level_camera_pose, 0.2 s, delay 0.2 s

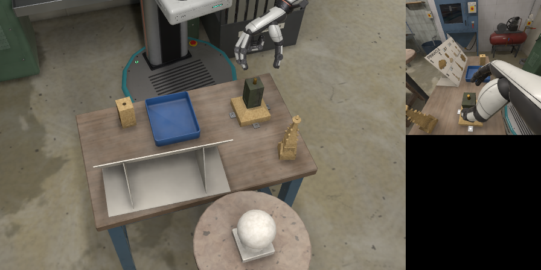R 223 1175 1099, 4 80 -60, -100 0 -6, 88, tips 21 11 177, 34 121 178, 9 121 178, -14 57 93, -31 56 85. Base. Camera 1420, 2 83 56, 100 -2 0
R556794525504580440400500494088t500500500i500500500m500500500r500500500l500500500 B500500500

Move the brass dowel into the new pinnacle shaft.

R552795528503581441400500495088r500500499
